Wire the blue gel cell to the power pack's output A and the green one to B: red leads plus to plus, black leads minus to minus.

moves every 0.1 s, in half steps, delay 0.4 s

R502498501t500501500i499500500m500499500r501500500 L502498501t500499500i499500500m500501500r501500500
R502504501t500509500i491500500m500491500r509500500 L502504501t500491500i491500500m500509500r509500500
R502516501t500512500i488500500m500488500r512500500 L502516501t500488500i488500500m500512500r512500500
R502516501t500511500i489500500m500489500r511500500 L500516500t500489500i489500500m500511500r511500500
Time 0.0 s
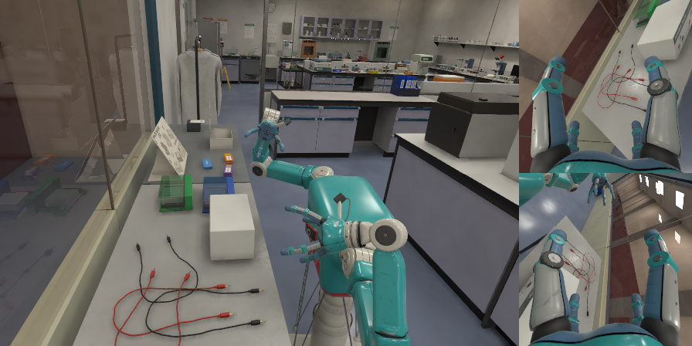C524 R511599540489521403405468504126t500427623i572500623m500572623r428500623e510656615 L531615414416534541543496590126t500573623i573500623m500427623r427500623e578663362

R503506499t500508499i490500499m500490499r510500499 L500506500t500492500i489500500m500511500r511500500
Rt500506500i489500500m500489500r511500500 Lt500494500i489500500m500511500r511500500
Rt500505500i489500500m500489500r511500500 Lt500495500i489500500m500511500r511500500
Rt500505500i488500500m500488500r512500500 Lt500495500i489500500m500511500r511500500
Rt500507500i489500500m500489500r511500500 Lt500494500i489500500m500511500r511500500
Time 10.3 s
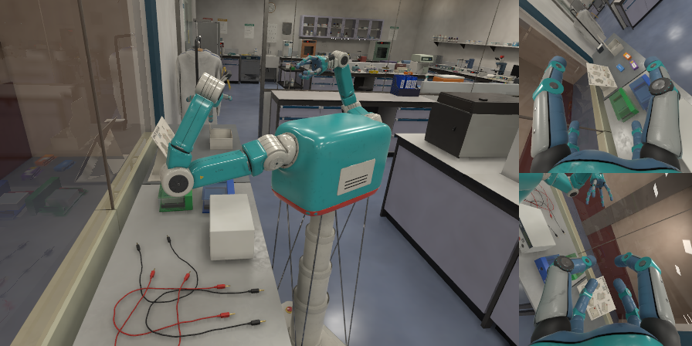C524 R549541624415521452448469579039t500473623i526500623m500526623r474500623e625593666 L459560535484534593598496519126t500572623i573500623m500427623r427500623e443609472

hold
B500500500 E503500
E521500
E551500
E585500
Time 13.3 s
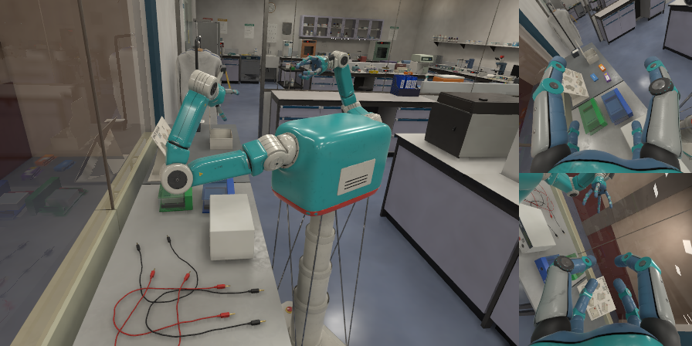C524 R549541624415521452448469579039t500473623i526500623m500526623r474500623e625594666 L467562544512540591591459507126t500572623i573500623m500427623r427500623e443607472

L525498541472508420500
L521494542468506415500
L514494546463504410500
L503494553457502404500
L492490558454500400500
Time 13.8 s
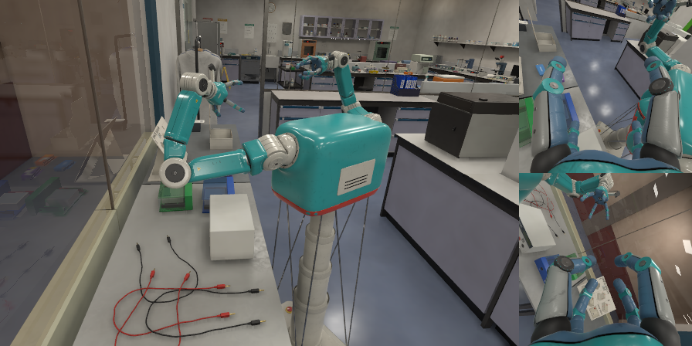C524 R549541624415521452448469579039t500473623i526500623m500526623r474500623e625594666 L475563555546536581548413510126t500572623i573500623m500427623r427500623e442606475

L481482563457500395500e496502516
L464480571458500391500e495504520
L448486579458498389500e494510526
L431502587453494388500e495510522
L417524597449492387500e495506522
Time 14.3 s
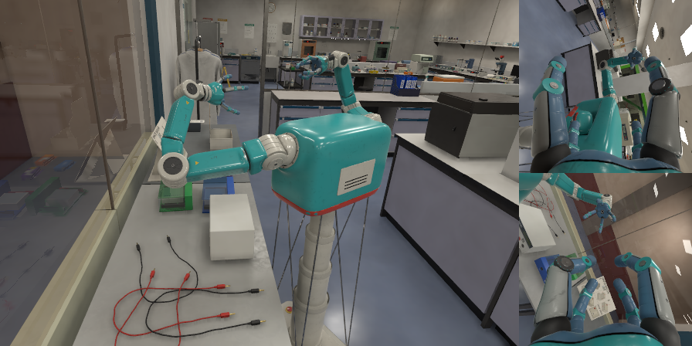C524 R549541624415521452448469579039t500473623i526500623m500526623r474500623e625594666 L477561569570509571466418545126t500572623i573500623m500427623r427500623e440606479

L406550600447488388500e496508524
L397580600445484386500e496508526
L394610597443480387500e496506526
L394638588441476389500
L398656579443468395500
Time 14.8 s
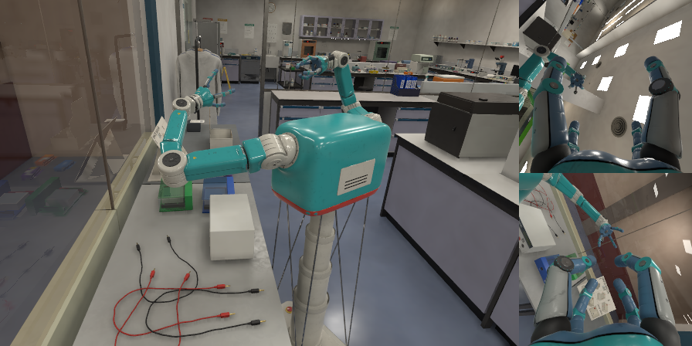C524 R549541624415521452448469579039t500473623i526500623m500526623r474500623e625594666 L458562594554471579420513559126t500572623i573500623m500427623r427500623e439607485

L409654574448460408500
L429648569452456423500
L451646560449458437500e499506568
L472648544445460446500e501502570
L492648527442464451500e503498569
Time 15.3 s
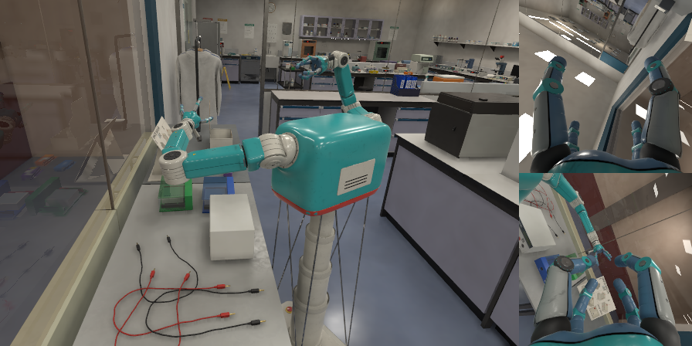C524 R549541624415521452448469579039t500473623i526500623m500526623r474500623e625594666 L428598619504487599475596513126t500572623i573500623m500427623r427500623e438609494

L504636509442466459500e506496565
L506610492443468471500e507492560
L499576480448470482500
L493548473454472489500
L494530468457476494500
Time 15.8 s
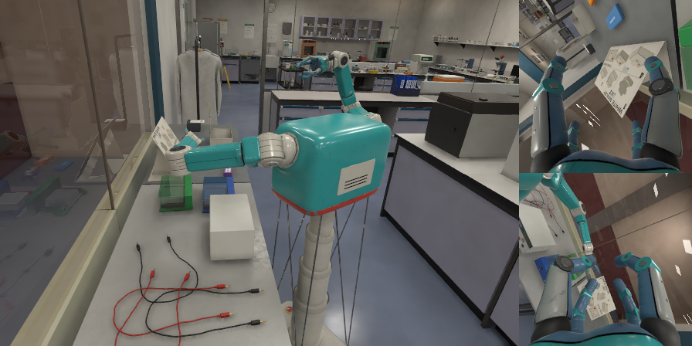C524 R549541624415521452448469579039t500473623i526500623m500526623r474500623e625594666 L417641631474542587534588468126t500572623i573500623m500427623r427500623e438611511

L496518466460478496500
L499512465462480497500
L503506464464482497500
L507504463467484498500
L508498465468486498500
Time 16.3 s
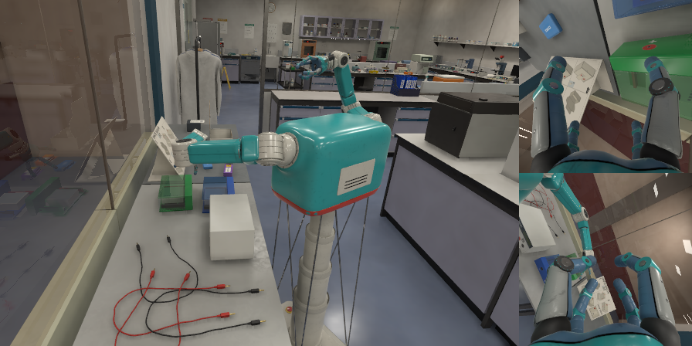C524 R549541624415521452448469579039t500473623i526500623m500526623r474500623e625594666 L416659624464578551557562446126t500572623i573500623m500427623r427500623e439608524

L509496469471486499500
L510492473475488498500
L508490475479490499500
L507490478481492499500
L507490480485494500500
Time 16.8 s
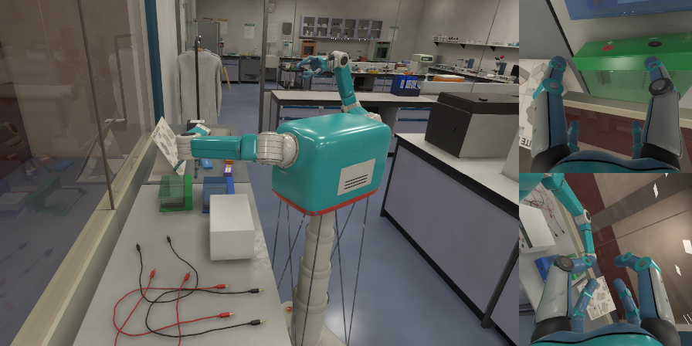C524 R549541624415521452448469579039t500473623i526500623m500526623r474500623e625594666 L417662614461590518567542439126t500572623i573500623m500427623r427500623e441604532

L506490484487496499500
L505492488492496500500
L505496495496498499500
hold
L501496498
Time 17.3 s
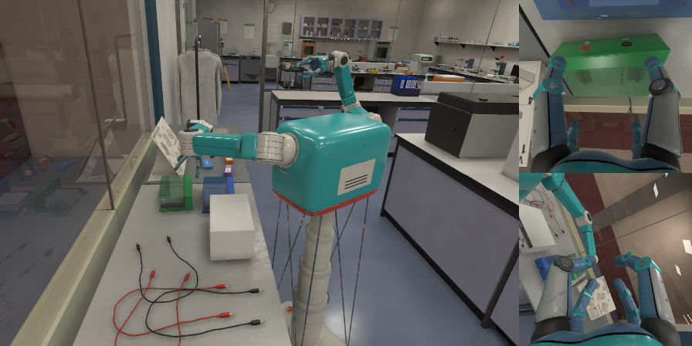C524 R549541624415521452448469579039t500473623i526500623m500526623r474500623e625594666 L419660608461592500572531438126t500572623i573500623m500427623r427500623e443602536

hold
hold
L501514496
L502534493500498502500
L502556491
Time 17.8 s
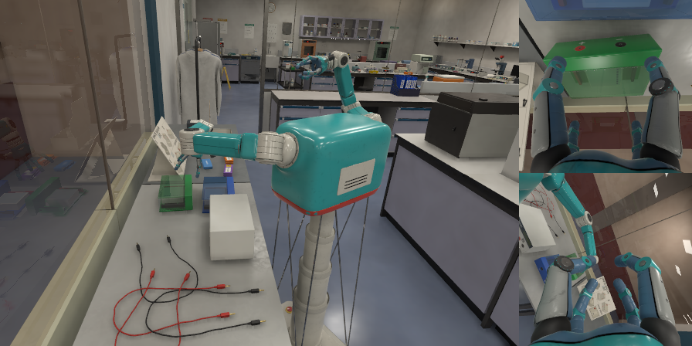C524 R549541624415521452448469579039t500473623i526500623m500526623r474500623e625594666 L420659606462592495574527438126t500572623i573500623m500427623r427500623e443601537

L502568491
L502566493
L501556496500500500500
L501544498
L500532498
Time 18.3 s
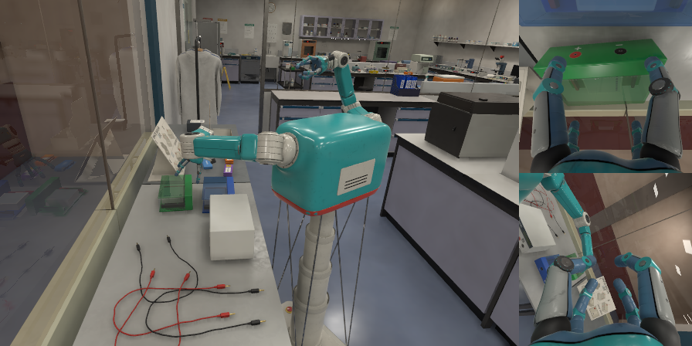C524 R549541624415521452448469579039t500473623i526500623m500526623r474500623e625594666 L420669605461592495574528439126t500572623i573500623m500427623r427500623e443605537

L493514498500500500500
L486502495
L483498496
L478496495
L476496496
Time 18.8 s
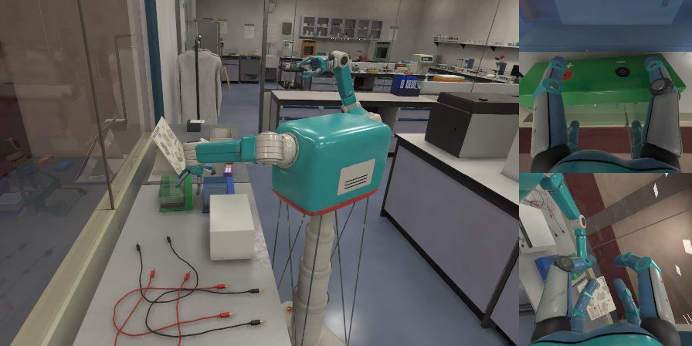C524 R549541624415521452448469579039t500473623i526500623m500526623r474500623e625594666 L420682605461592495574528439126t500572623i573500623m500427623r427500623e446613538

L474496494
L470496495t500499501
L463496491
L462496489t500492504
L464496488t500488506
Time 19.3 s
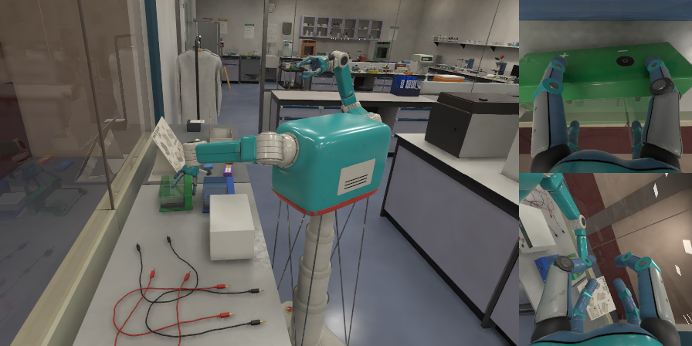C524 R549541624415521452448469579039t500473623i526500623m500526623r474500623e625594666 L414682604462592495574527439126t500575622i573500623m500427623r427500623e446613538

L469496491t500486507i496500502
L473496492t500484507i494500502
Lt500483507i493500503
L480496495t500481507i492500503
Lt500481506
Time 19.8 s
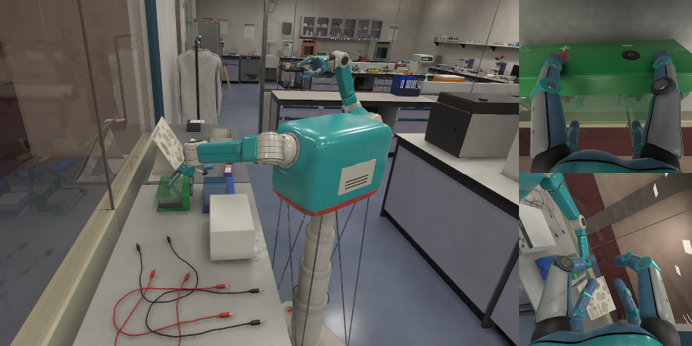C524 R550541624415520452448468579039t500473623i526500623m500526623r474500623e625594666 L410683603463593495575526439126t500582619i577500621m500427623r427500623e446614539

Lt500480507i491500504
Lt500480506i490500504
Lt500479506
Lt500478506i489500504
L483496498t500478506i489500504
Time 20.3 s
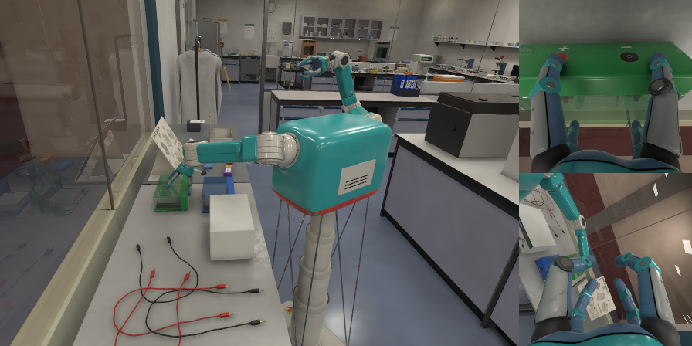C524 R550541624415520452448469579039t500473623i526500623m500526623r474500623e625594666 L409683603463593494575526439126t500578621i576500621m500427623r427500623e446614539

L477496498t500477506i488500504
L472494497t500477506
L472494497t500477506i487500505
L472496497t500476506
Li486500505
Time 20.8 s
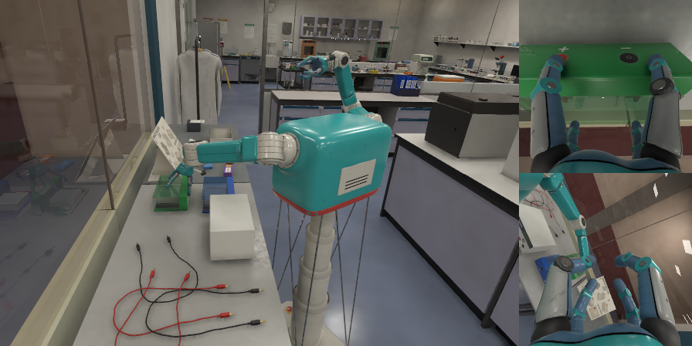C524 R550541624415520452448469579039t500473623i526500623m500526623r474500623e625594666 L408683603463593494575526439126t500576622i576500622m500427623r427500623e446614539

L489494497
R496498499 L506496500t500477506i485500505
L528496503
L551496506t500484503
L564498507t500494501i503500499e498496499
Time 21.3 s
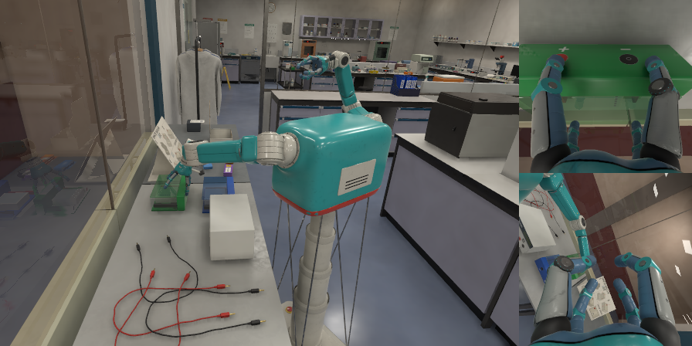C524 R550541624415520452448468579039t500473623i526500623m500526623r474500623e625594666 L407683603463593494575526439126t500573623i575500622m500427623r427500623e447614539

L563498505t500513497i509500497
L553496505t500519496i510500497
L544498503t500517495i507500497
L538498503t500510497
L542498504i505500498
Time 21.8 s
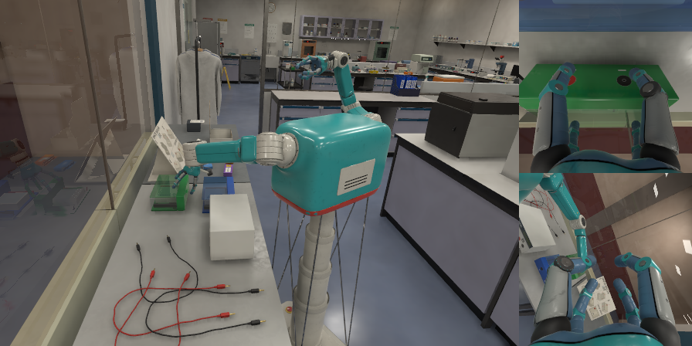C524 R549541624415521452448469579039t500473623i526500623m500526623r474500623e625594666 L418682604461592495574528439112t500552628i563500626m500427623r427500623e446613538

L555500507t500508497i507500498
L565500511t500510496i509500497
L560500510t500512495i510500496
L554502511t500514494i512500495
L546502509t500515494i514500494
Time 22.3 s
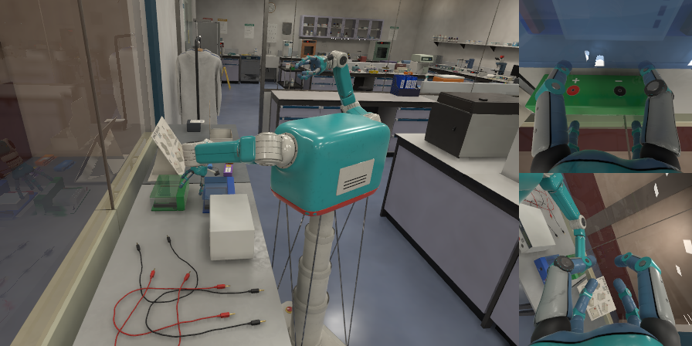C524 R548541624415521452448469579039t500473623i526500623m500526623r474500623e624594666 L425682605460591494574529440124t500565626i566500625m500427623r427500623e446613538

L539500507t500516493i515500493
Lt500515493i515500493
Lt500514493i515500493
L524500504i515500493
Lt500511494i514500493
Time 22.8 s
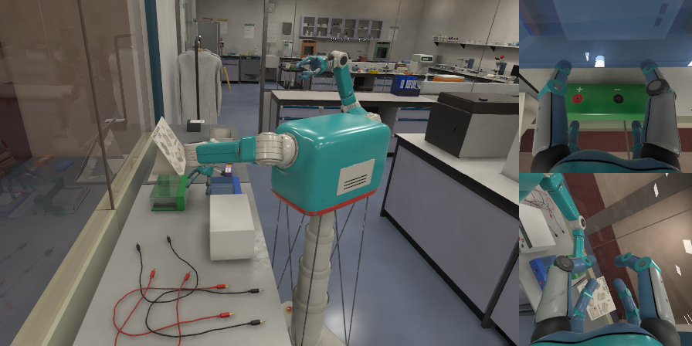C524 R549541624415521452448469579039t500473623i526500623m500526623r474500623e625594666 L432682606460591494574528439126t500568625i567500626m500427623r427500623e447614539

hold
hold
hold
L498486499500500500500t500504498i505500496m500502500r502500500
L478472495t500489501i490500500m500510500r510500500
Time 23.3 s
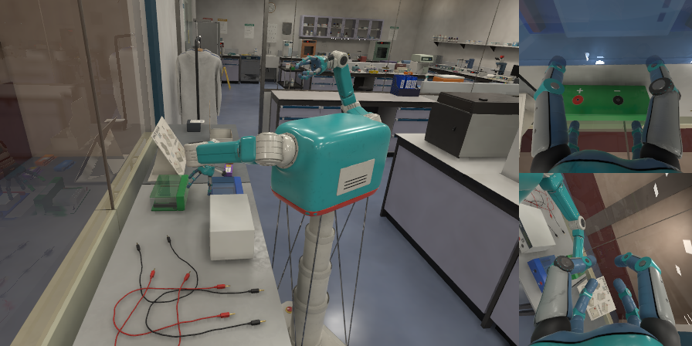C524 R549541624415521452448469579039t500473623i526500623m500526623r474500623e625594666 L433682606460592494574528439126t500575622i574500623m500427623r427500623e447615540

L464454486500504502500t500483503i484500502m500512500r512500500
L459450475500512500500t500483502i483500502m500511499r511500499
L451456453500528498500t500489501i486500501m500510500r510500500
L445466429499542496500t500493500i487500500m500511499r511500499e459458403
L449482405500550494500t500495500i487500500m500512500r512500500
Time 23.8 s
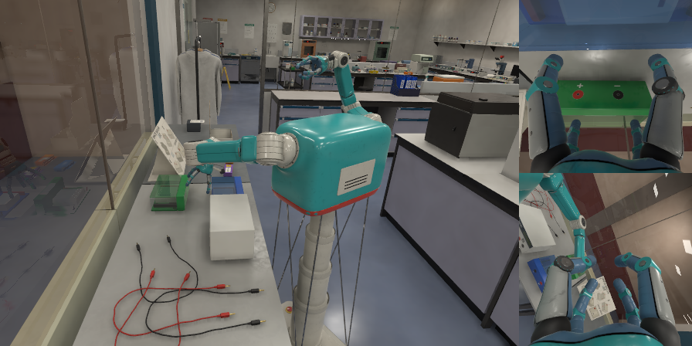C524 R549541624415520452448469579039t500473623i526500623m500526623r474500623e624594666 L430679605460591494574528439125t500572622i572500622m500433624r433500624e446613539

L458494391500552494500t500495500i488500500m500512500r512500500
L471502386499550496500t500494500i488500500m500512500r512500500
L483506385499548496500t500492500i488500500m500512500r512500500
L494510384499546496500t500491500i488500500m500512500r512500500
L499510383497542497500t500491500i488500500m500512500r512500500
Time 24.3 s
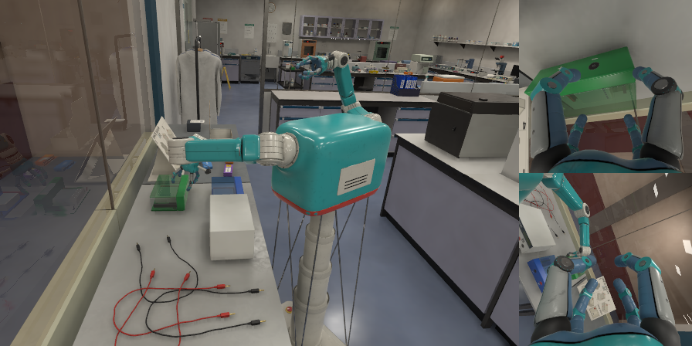C524 R549541624415521452448469579039t500473623i526500623m500526623r474500623e624594666 L417671588463593508550526417092t500555623i550500623m500450623r450500623e437604518

L506512383497540497500t500491500i488500500m500512500r512500500
L510514384499540496500t500488500i495500500m500505500r505500500
L514516385499540496500t500488500i495500500m500505500r505500500
L519516386497538497500t500488500
L521516396498534499500t500492497i485500495m500515495r515500495
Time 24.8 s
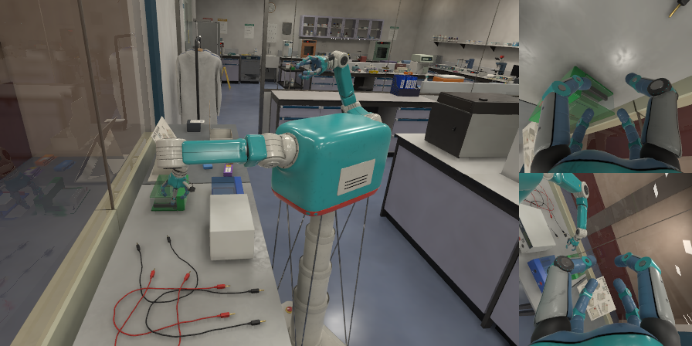C524 R549541624415521452448469579039t500473623i526500623m500526623r474500623e624594666 L414673556472594520510524403063t500543623i534500623m500467623r467500623e438593484

L519518411498530499500t500497500i498500500m500501500r501500500
L514520434498520499500t500494499i493500498m500507498r507500498
L506522457500510500500t500489497i488500495m500512495r512500495
L503514479500504500500t500500501i504500501m500495501r495500501
hold
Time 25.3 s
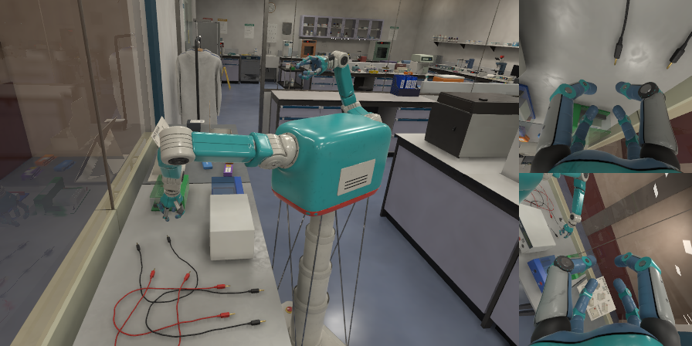C524 R549541624415521452448469579039t500473623i526500623m500526623r474500623e624594666 L419678527482595526477522405035t500527622i522500621m500478621r478500621e448580464

Li511500504m500489504r489500504
hold
L500500498
L497514497500502500500
L496532493
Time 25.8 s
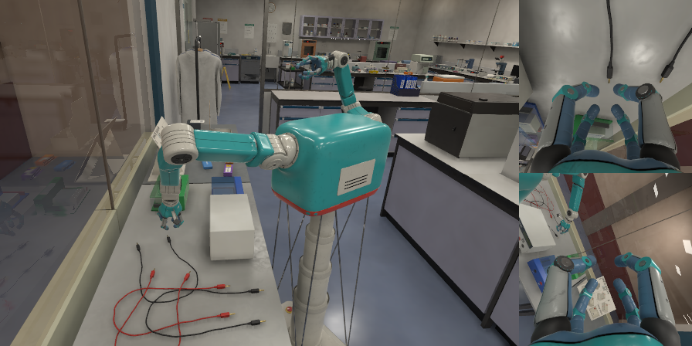C524 R549541624415521452448469579039t500473623i526500623m500526623r474500623e624594666 L420682519485595527470521407035t500525623i523500622m500477622r477500622e450577461

L494548491500504500500
L494558491
L496554493500502500500
L499540494
L499526496e492518510
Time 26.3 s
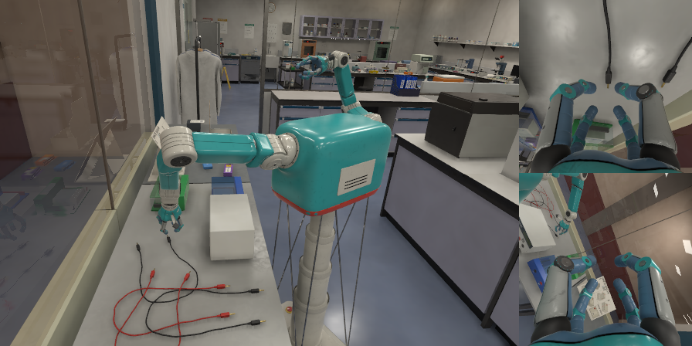C524 R549541624415521452448469579039t500473623i526500623m500526623r474500623e625594666 L419687518485595527469521407039t500526623i526500623m500474623r474500623e449580462

L500516500e493508512
L500506500e496506507
Le499504502
hold
hold
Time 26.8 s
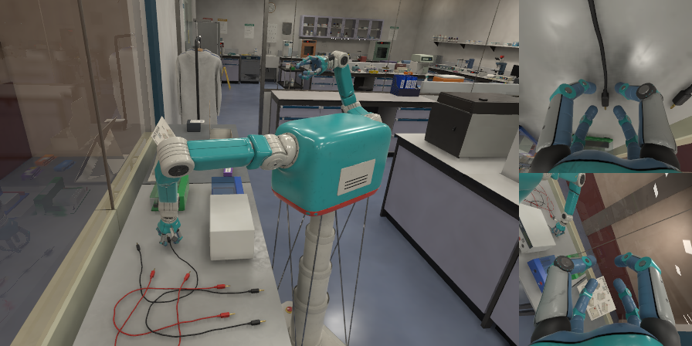C524 R549541624415521452448469579039t500473623i526500623m500526623r474500623e625594666 L418699517486595527468521408039t500527623i526500623m500474623r474500623e446589465

L500500500t500496500i496500500m500504500r504500500
L500502502500502500500i495500500m500505500r505500500
L499502502t500495500m500505500r505500500
L499502502t500496500i495500500m500505500r505500500
Lt500496501i496500501m500505500r505500500
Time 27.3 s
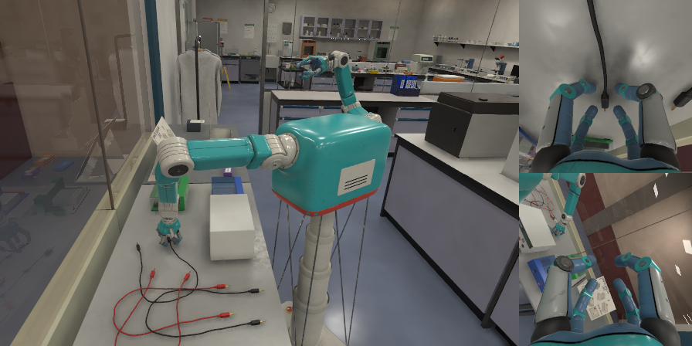C524 R549541624415521452448469579039t500473623i526500623m500526623r474500623e624594666 L418700517486595527468521408038t500525623i526500623m500474623r474500623e445589466

L500502500t500496501i496500501m500505500r506500500
L500502500t500496501i496500501m500506500r506500500
L500504500t500495500i495500500m500506500r506500500
Lt500495500i495500500m500506500r506500500
Lt500495500i495500500m500501499r501500499
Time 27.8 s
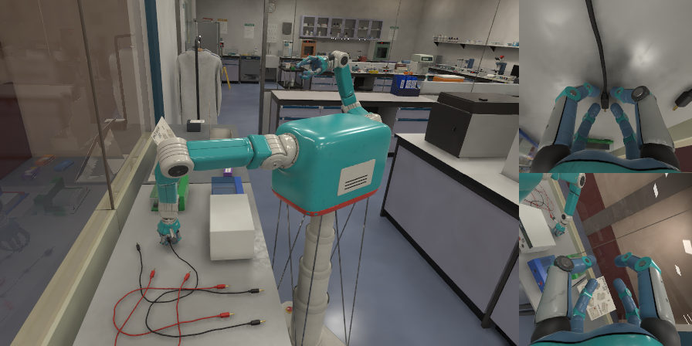C524 R549541624415521452448469579039t500473623i526500623m500526623r474500623e624594666 L418700517486595527467521408023t500517623i519500623m500481623r481500623e445590466

Lt500501500i495500500
Lt500492495i488500493m500516492r515500492
Lt500483489i476500483m500528483r528500483
L500500500t500477484i469500474m500536474r536500474
L501490498i470500476
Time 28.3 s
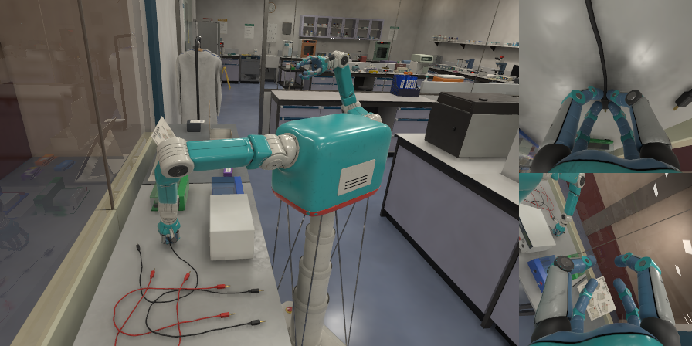C524 R549541624415521452448469579039t500473623i526500623m500526623r474500623e624594666 L418700517486595527467521408014t500511623i513500624m500484624r485500624e445590466

L502478500i472500477
L500466500t500484489i475500481m500532477r532500477
L500462500t500488492i480500486m500526483r526500483
L500464500
L500468500
